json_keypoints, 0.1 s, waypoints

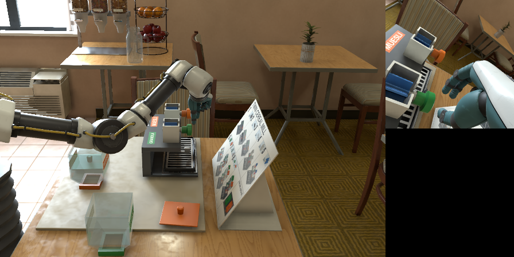R 617 -521 983, 14 8 -99, 94 29 16, 24, tips 15 26 125, 24 65 125, 6 65 125, -10 40 66, -21 39 59. Base. Camera -535 -1000 1516, 84 35 -42, 40 -92 2
{"arm": {"points": [600.2, -530.8, 1101.2, 596.3, -527.3, 979.3, 637.7, -514.4, 986.3], "thumb": [15.2, 26.0, 124.6], "index": [23.8, 64.8, 125.3], "middle": [6.1, 65.1, 125.0], "ring": [-9.7, 40.0, 65.6], "little": [-21.2, 39.0, 59.2]}, "base": [0.0, 0.0, 0.000]}

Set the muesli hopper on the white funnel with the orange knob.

{"arm": {"points": [600.3, -530.5, 1101.2, 600.3, -525.9, 979.9, 634.0, -515.3, 985.6], "thumb": [15.2, 30.8, 123.1], "index": [23.4, 62.6, 124.3], "middle": [6.1, 63.5, 124.1], "ring": [-9.8, 40.0, 65.7], "little": [-21.7, 40.0, 57.8]}, "base": [0.2, 0.2, 0.000]}
